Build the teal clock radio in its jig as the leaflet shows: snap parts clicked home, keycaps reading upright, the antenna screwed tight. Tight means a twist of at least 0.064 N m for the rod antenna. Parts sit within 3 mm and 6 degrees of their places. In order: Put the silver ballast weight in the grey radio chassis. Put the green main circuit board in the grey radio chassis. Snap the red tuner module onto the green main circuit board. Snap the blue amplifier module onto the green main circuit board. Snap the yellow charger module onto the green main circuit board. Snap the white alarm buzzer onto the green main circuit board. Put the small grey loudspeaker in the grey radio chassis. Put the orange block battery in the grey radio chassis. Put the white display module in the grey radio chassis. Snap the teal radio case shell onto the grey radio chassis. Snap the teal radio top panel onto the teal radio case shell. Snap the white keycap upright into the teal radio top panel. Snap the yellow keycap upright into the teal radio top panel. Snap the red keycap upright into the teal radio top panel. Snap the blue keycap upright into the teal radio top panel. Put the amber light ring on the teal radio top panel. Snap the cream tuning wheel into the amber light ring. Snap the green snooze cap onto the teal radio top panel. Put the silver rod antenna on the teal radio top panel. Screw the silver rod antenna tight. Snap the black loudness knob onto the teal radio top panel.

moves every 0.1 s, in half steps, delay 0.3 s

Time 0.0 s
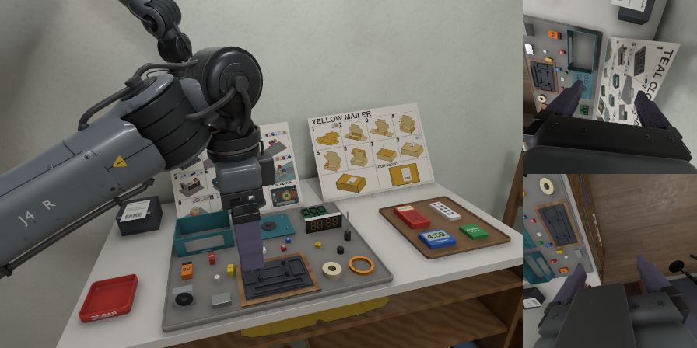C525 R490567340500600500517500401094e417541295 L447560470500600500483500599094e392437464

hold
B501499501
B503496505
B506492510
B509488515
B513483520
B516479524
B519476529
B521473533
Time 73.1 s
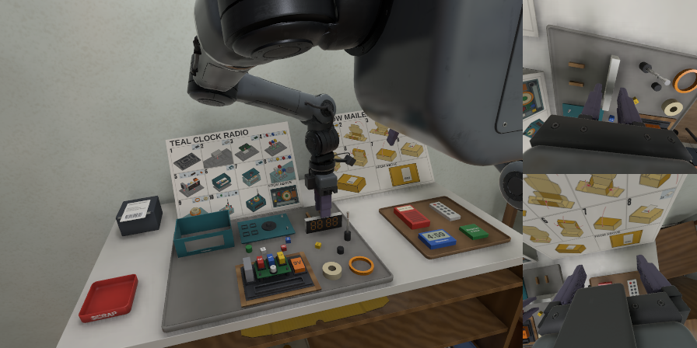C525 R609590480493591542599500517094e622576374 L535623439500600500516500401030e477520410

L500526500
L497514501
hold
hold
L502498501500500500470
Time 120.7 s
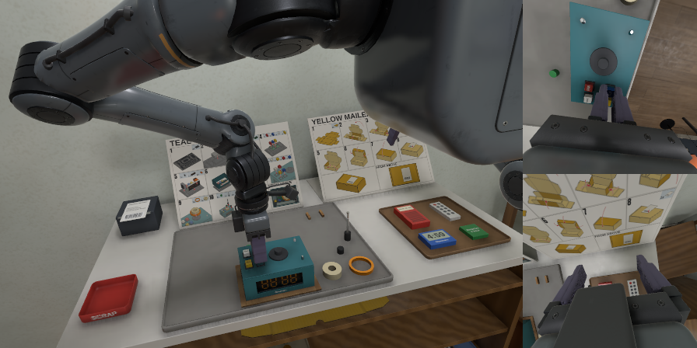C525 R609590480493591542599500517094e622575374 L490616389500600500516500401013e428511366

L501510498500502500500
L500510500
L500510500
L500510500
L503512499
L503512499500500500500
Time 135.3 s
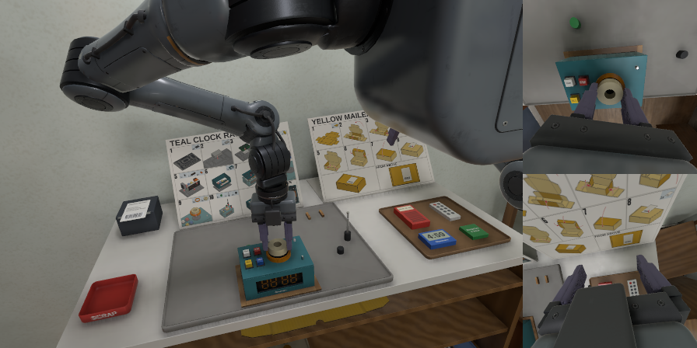C525 R609590480493591542599500517094e622575374 L501615395500600500600500490044e437511381

L500514500
L500518500
L500518500
L500518500
hold
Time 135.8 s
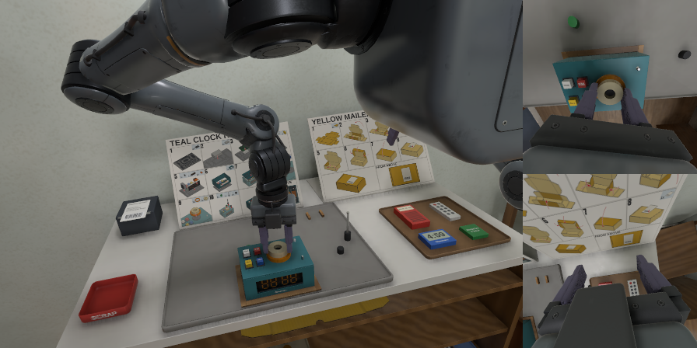C525 R609590480493591542599500517094e622575374 L501617395500600500600500490044e437512381

hold
L500508500
L500504500500502500510
L500504500500502500508
hold
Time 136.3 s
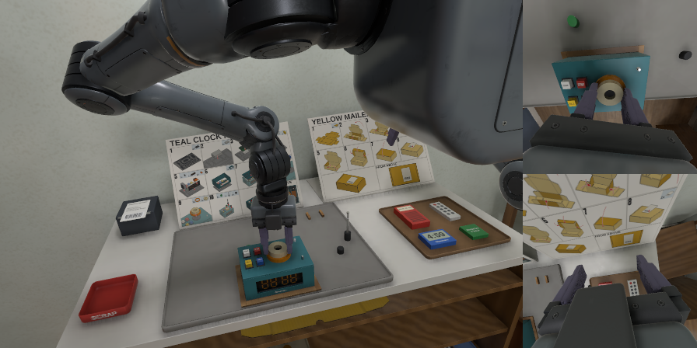C525 R609590480493591542599500517094e622575374 L501617395500600500600500491044e437512381

hold
L500496500500500500500
L496470503500496500500
L492446512500492500483
L481446526500480500500
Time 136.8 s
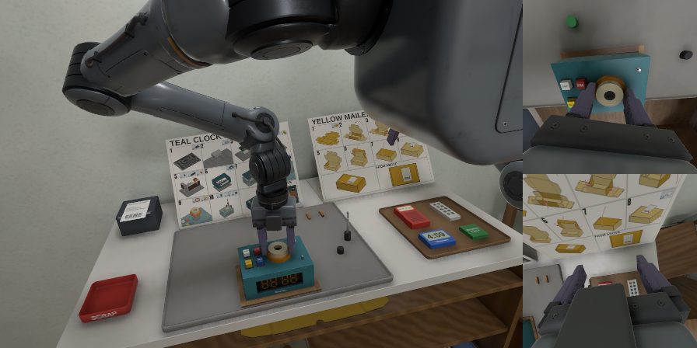C525 R609590480493591542599500517094e622576374 L501618395500600500600500490052e437513381

L473462538500468500500
L468486544500462500500
L467508546500462500500
L468524544500462500500e500500500
L468534544500464500500
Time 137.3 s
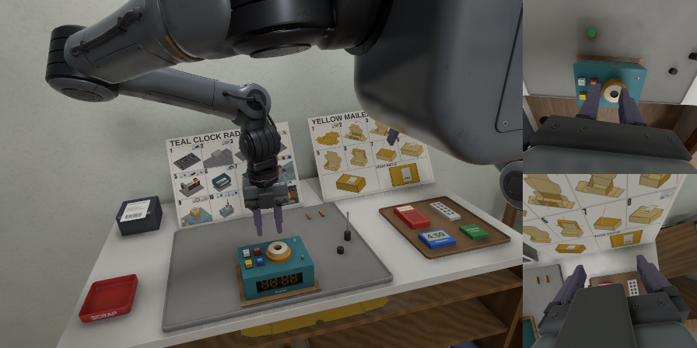C525 R609590480493591542599500517094e622575374 L496607402500600500600500509035e434506379

L467542546500464500500
L468550544500462500500
L468558544502462501500
L472564540502466501500
L480560528500476500500
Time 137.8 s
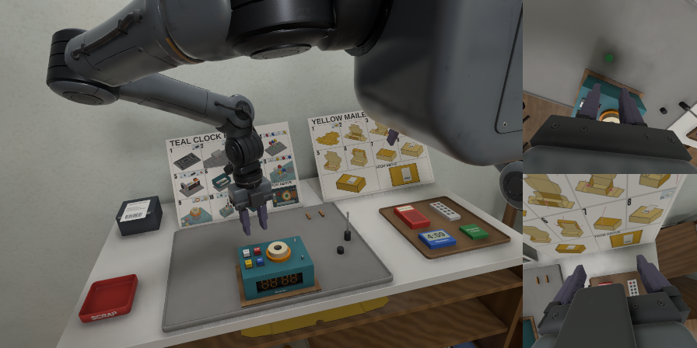C525 R609590480493591542599500517094e622576374 L487615414500600500590500544035e434507378

L488548516500488500500
L494526508502494501500
L499508502
hold
hold
